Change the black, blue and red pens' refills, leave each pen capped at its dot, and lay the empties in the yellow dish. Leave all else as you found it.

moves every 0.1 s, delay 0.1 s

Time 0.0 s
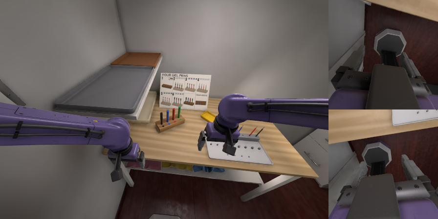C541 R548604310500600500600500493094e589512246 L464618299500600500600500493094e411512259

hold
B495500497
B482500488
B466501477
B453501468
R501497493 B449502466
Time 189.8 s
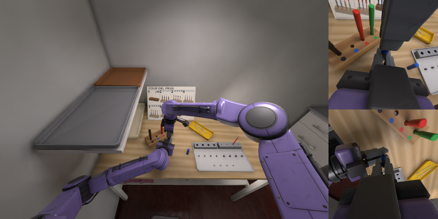C541 R507640352500600500539500592012e560550297 L508655355527550582595500469011e414631280

R501500500500573500500
R501500500500573500500
R500500500500573500500
R500499500500573499500e478487491
R500499500500570499500
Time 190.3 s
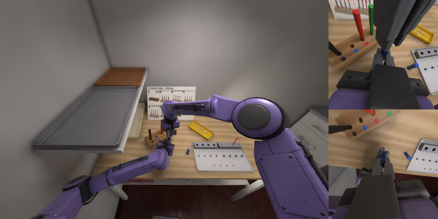C541 R507640352500600500599500512012e551544294 L508655355527550582595500469011e414631280

R500499500500566500500
R501500500501554500500
R501500500501539500500
R500499500500523500514
R500499500500511500508
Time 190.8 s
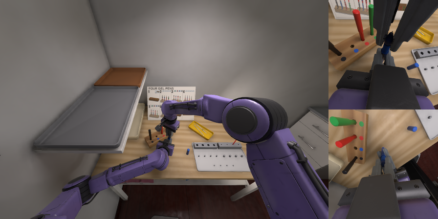C541 R507640352500600500578500437017e545541291 L508656355527550582595500469011e414631280

hold
hold
hold
hold
R500500500500487500500
R500500500500465500500
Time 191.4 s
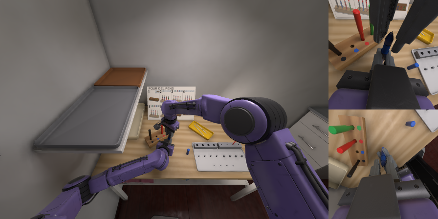C541 R507640352500600500574500433020e545541291 L508656355527550582595500469011e414631280

R500500500500445500500e520508508
R501500500500433499500
R501500500500429499500
R500500500500427500500
R500500500500427500500e523515510
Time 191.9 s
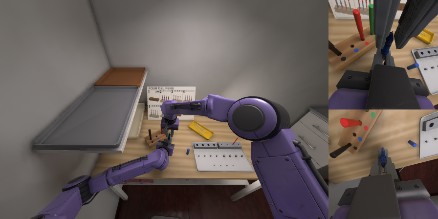C541 R507640352501600500600499507020e553545294 L508655355527550582595500469011e414631280

R500500500500427500500
R500500500500427500500
R500500500500427500500
R500500500500427500500e518518507
R500500500500427500500
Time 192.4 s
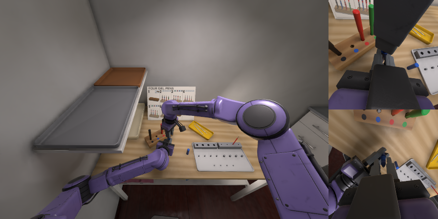C541 R507640352500600500544500590020e561551298 L508655355527550582595500469011e414631280

R500500500500427500500
R500500500500427500500e514520506
R500500500500427500500
R500500500500427500500
R500500500500427500500e511519503
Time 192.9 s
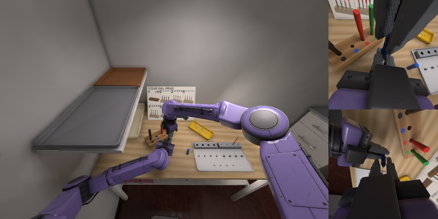C541 R507640352500600500444500583020e567559300 L508656355527550582595500469011e414631280

R500500500500427500500
R500500500500427500500e510520502
R500500500500427500500
R500500500500427500500e509521501
R500500500500427500500
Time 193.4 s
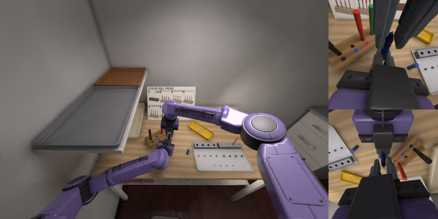C541 R507640352500600500400500494020e570567301 L508656355527550582595500469011e414631280

R500500500500427500500
R500500500500427500500e504519501
R500500500500440500500
R500500500500462500500
hold
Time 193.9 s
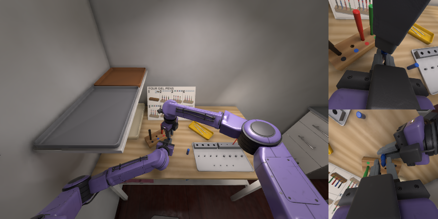C541 R507640352500600500449500414020e572574301 L508655355527550582595500469011e414631280

R500500499
hold
hold
R500500500500500500488
hold
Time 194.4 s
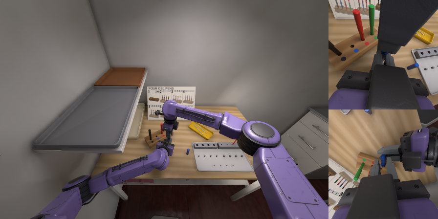C541 R507640352501600500457500410020e572574301 L508655355527550582595500469011e414631280

hold
hold
R500500500500504500500
R500500500500523500500
R500500500500545500500e499490499
R500500500501563500500
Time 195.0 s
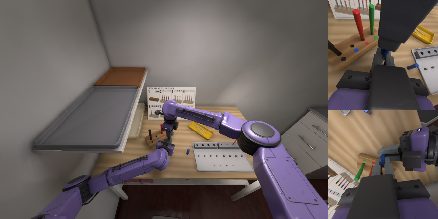C541 R507640352500600500446500416012e572572301 L508656355527550582595500469011e414631280

R500500500501570500500
R500500500501572500500e495482499
R500499500500573500500
R500499500500573500500e494483498
R500500500501573500500
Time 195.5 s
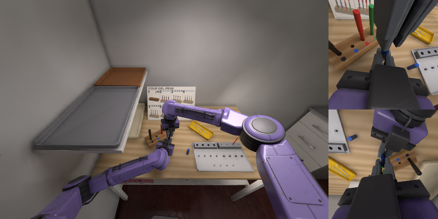C541 R507640352500600500400500499012e570565301 L508655355527550582595500469011e414631280

R500500500501573500500e492482498
R500500500501573500500
R501499500500573500500
R501500500500573500500e489482496
R501500500500574499500
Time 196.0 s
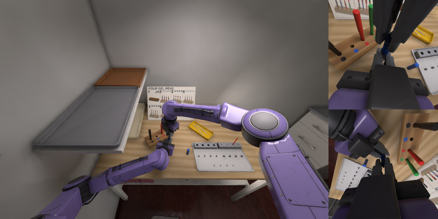C541 R507640352500600500449500586012e566557299 L508656355527550582595500469011e414632280

R500500500500573499500
R500499500500573499500e484482494
R500499500501573499500
R501499500501573500500
R501500500500573500500e482484493
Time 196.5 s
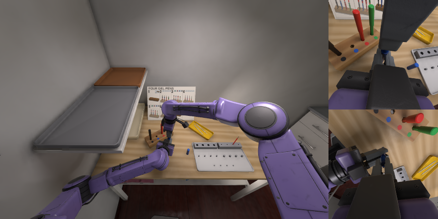C541 R507640352500600500549500587012e559550297 L508655355527550582595500469011e414631280

R501500500500573500500
R501500500500573499500e480487493
R500499500500573499500
R500499500500572499500
R500499500500569500500
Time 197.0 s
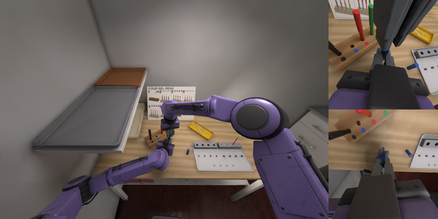C541 R507640352500600500600500502012e551544294 L508656355527550582595500469011e414631280

R500500500501562500500e482492492
R500500500501547499500
R501499500500531499514
R501499500500516500507
hold
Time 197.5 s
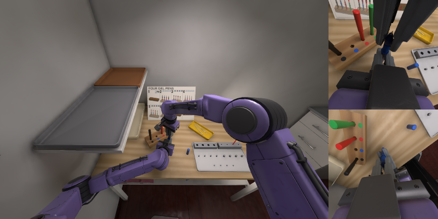C541 R507640352500600500576500435026e546542292 L508655355527550582595500469011e414631280

hold
R500500500500496500500
R500500500500477500500
R499500500500454500500
R500500500500437500500
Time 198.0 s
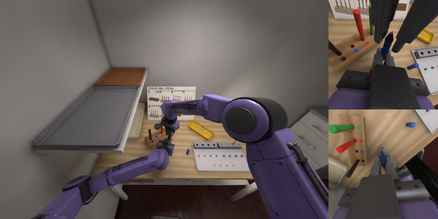C541 R507640352500600500582500443019e547542292 L508655355527550582595500469011e414631280

R500500499500430500500e523511510
R500500500500428500500
R500500500500427500500
R500500500500427500500
R500500500500427500500
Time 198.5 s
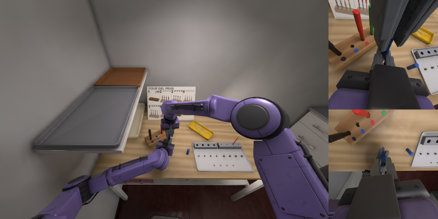C541 R507640352500600500593500538019e556547296 L508655355527550582595500469011e414631280

R500500500500427499500e519517508
R500500500500427500500
R500500500500427500500
R500500500500427500500
R500500500500427500500e515520505
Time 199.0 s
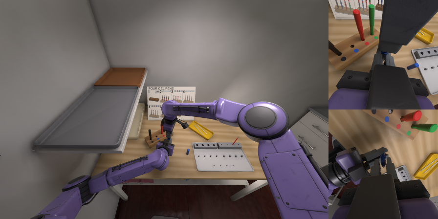C541 R507640352500600500514500599019e563554298 L508656355527550582595500469011e414631280

R500500500500427500500
R500500500500427500500
R501500500500427500500e512520504
R500500500500427500500
R500500500500427500500
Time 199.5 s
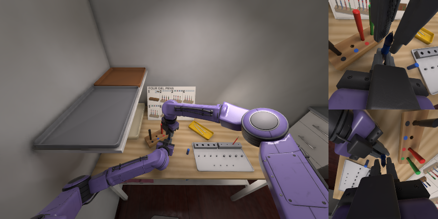C541 R507640352500600500421500562019e569562300 L508655355527550582595500469011e414631280

R500500500500427500500e508521503
R500500500500427500500
R500500500500427500500
R500500500500427500500e506520501
R500500500500427500500
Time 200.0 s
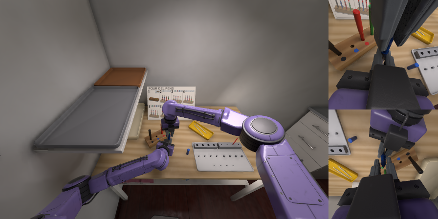C541 R507640352500600500407500463019e571570301 L508656355527550582595500469011e414631280

R500500499500431500500
R500500500500450500500
hold
hold
hold
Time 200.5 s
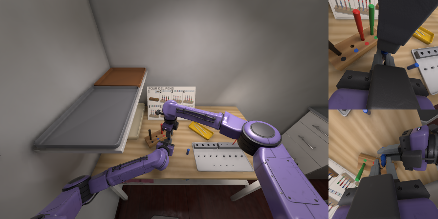C541 R507640352500600500456500410019e572574301 L508656355527550582595500469011e414631280

hold
R500500499500500500500
hold
hold
R500500500500500500489
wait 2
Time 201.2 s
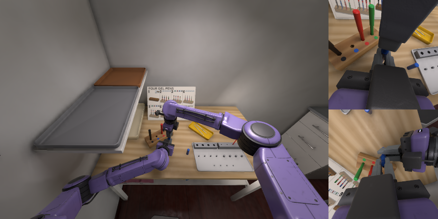C541 R507640352500600500457500410012e572574301 L508656355527550582595500469011e414631280

hold
R500500500500512500496
R500500500500535500500e500494499
R500499500500555500500
R500500500500568500500e497485499
R500499500500571500500
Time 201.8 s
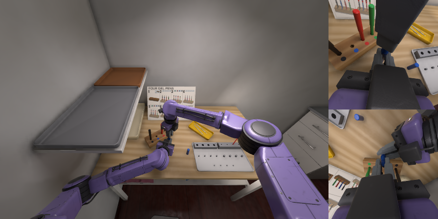C541 R507640352500600500419500441012e572570301 L508655355527550582595500469011e414631280

R500500500501573500500e495482499
R500500500501573500500
R500500500500573500500e494483498
R500499500500573500500
R500499500500573500500
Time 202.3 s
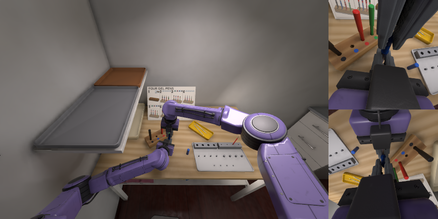C541 R507640352500600500408500540011e569563300 L508656355527550582595500469011e414631280

R500499500500573499500e488481497
R500499500500573499500
R501499500500573500500
R501499500500573500500e487482496
R501500500500573500500
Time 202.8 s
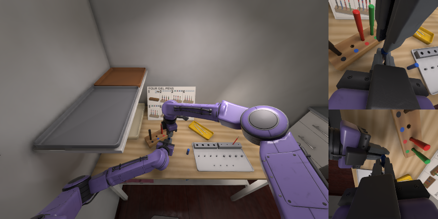C541 R507640352500600500488500599011e564555299 L508655355527550582595500469011e414631280

R501500500500573499500e485484495
R500500500500573499500
R500499500500573499500
R500499500500574500500e482484493
R501499500501574500500
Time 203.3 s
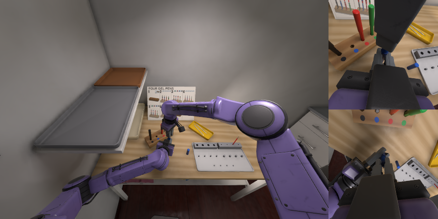C541 R507640352500600500580500560011e557548296 L508656355527550582595500469011e414631280

R501499500501573500500
R501499500500573500500
R500499500500573500500e478489491
R500499500500574500504
R500499501500561499500
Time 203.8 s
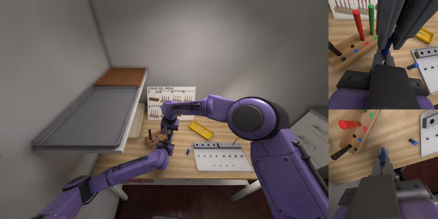C541 R507640352500600500592500461012e549543293 L508656355527550582595500469011e414631280

R501499500500538499500
R500499500500518500500
hold
hold
hold
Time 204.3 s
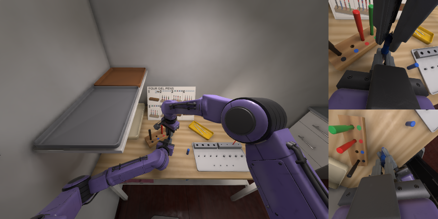C541 R507640352500600500574500433012e545542291 L508655355527550582595500469011e414631280

hold
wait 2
R501500500500500500514
R501500500500500500510
hold
R500500500
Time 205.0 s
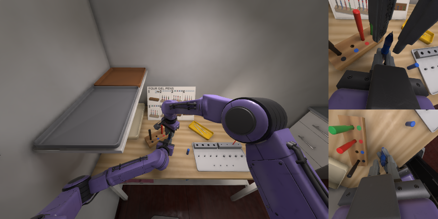C541 R507640352500600500574500433022e545542291 L508656355527550582595500469011e414631280

R500498500
R500491500
R500482500500500500508
R503473500500498500500
R507469498500493500500
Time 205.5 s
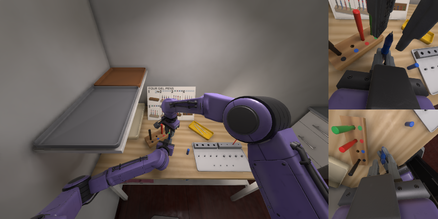C541 R507635352500600500574500433030e546539290 L508656355527550582595500469011e414631280

R517475496500480500500e523484494
R527485493500467500500e534487497
R536494491500457500500e542491498
R540499490500451500500e546494498
R541501490500449500500e548497497
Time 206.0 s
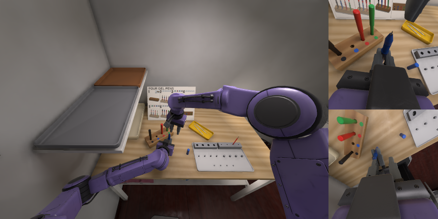C541 R518629350500600500596500472030e559534288 L508655355527550582595500469011e414631280

R540502490500448500500e548501497
R537506490500448499500e546506498
R534511491500450499500
R532523491500458499500
R529535492499468500500
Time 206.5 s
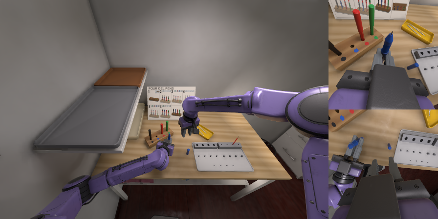C541 R533632346500600501591500542030e578536288 L508656355527550582595500469011e414631280

R522552494499480500500
R514564497e505533517
R507569498e496536520
R502565499e492535519
R500551500e491529515
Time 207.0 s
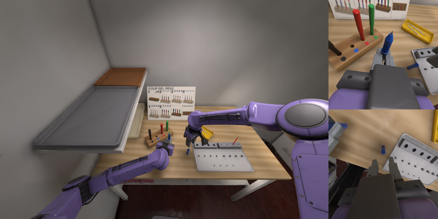C541 R539657344500600499582501557030e580549294 L508656355527550582595500469011e414631280

R499536500
R500519500
R500509500
hold
hold
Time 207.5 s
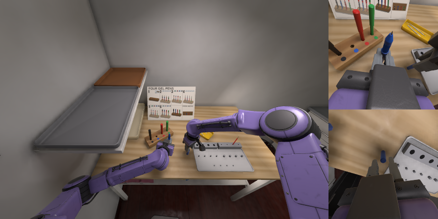C541 R539666344500600500582500557030e578555296 L508656355527550582595500469011e414631280

hold
R500506500
R500512500
R500518500
R500519500
R500514500
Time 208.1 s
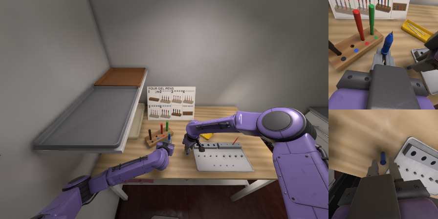C541 R539670344500600500582500557030e577558298 L508656355527550582595500469011e414631280

R499507500501500500470
R500502499
hold
hold
R500499500
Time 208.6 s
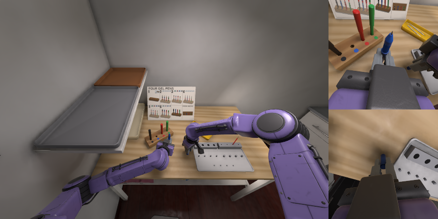C541 R539673344500600501582500557016e577558298 L508656355527550582595500469011e414631280

R500492500
R500481500
R500462500e509477490
R500445500e512468485
R500432499e514462480
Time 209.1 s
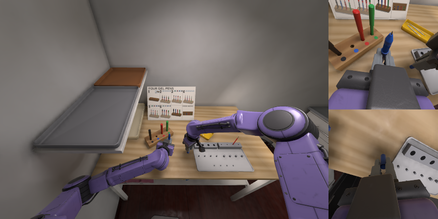C541 R539663344500600501582500557016e579552295 L508656355527550582595500469011e414631280

R499425499e513460477
R499422499e511462476
R496422500499499500500e508466477
R487428503499495500500e500474483
R475438506499487500500e491483492
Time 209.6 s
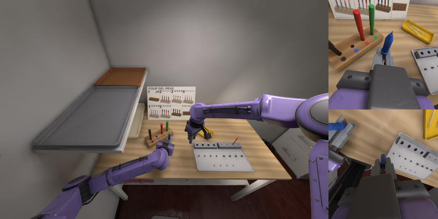C541 R538632345500600501582500558016e583537286 L508655355527550582595500469011e414631280

R460455510499474499500e481496504
R448471513499462499500e473508514
R440485515500455500500e467518521
R438494515500454500500e463524523
R446501512500461501500
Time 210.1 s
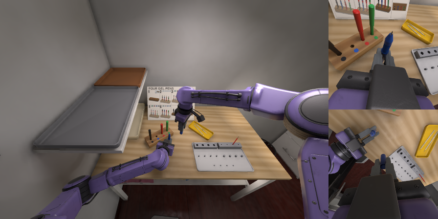C541 R518619350500600500544500590016e572539291 L508656355527550582595500469011e414631280

R459505509500470501500
R475511506501482501500
R487514503
R495512501
hold
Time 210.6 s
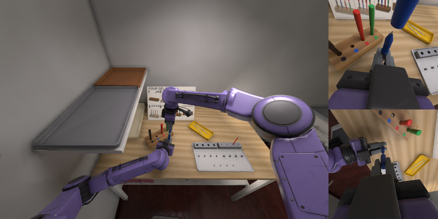C541 R507623352500600500518500598016e565546295 L508656355527550582595500469011e414631280

hold
hold
hold
R500506500
R500512500
R500518500
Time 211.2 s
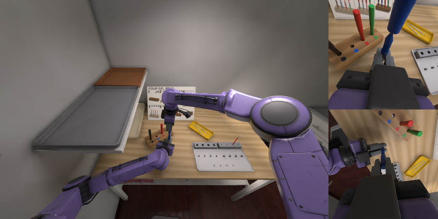C541 R507625352500600500518500598016e564547296 L508656355527550582595500469011e414631280

R500520500500501500500
R500517500500508500500
R500511500500517500500
R500506500500529500500
R500504500500539500500e491493497
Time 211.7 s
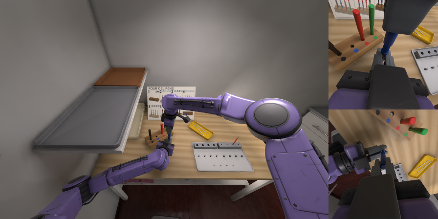C541 R507631352500600500534500594016e562548296 L508656355527550582595500469011e414631280

R500504500500545500500e490493497
R500503500500545500500e490493497
R500502500500536500500
R500501500500526500500
R500501499500515500500
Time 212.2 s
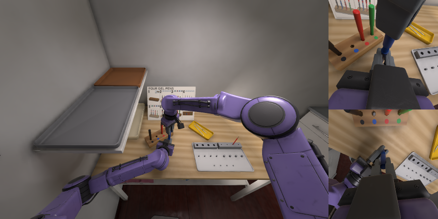C541 R507633352500600500578500562016e559545295 L508656355527550582595500469011e414631280

hold
hold
R500500500
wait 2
R500505500
R500511500
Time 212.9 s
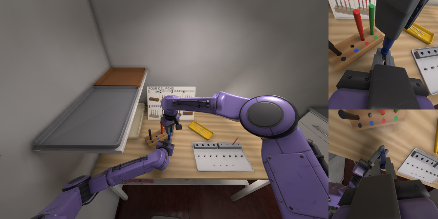C541 R507633352500600500582500557016e558545295 L508656355527550582595500469011e414631280

R500515500
R500516500
R500515500
R500513499
R500509499
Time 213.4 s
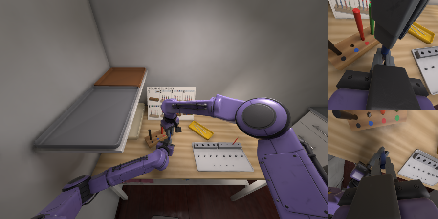C541 R506638352500600500582500557016e557547296 L507657355527551582595500469011e414631280

hold
R500503499
R500500499
R500497499
R500495499
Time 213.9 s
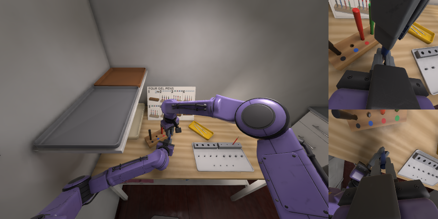C541 R507638352500600500582500557016e557547296 L508656355527550582595500469011e414631280

hold
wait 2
R500501500
R500502500499500500515
hold
hold
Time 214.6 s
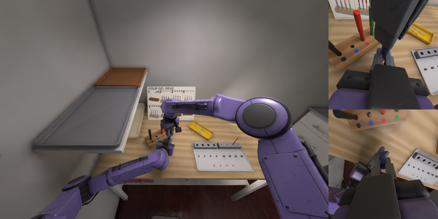C541 R506638352500600500582500557029e557547296 L508656355527550582595500469011e414631280

hold
R500499500
R500492500
R500483500
R501470500 L497500502500496500500
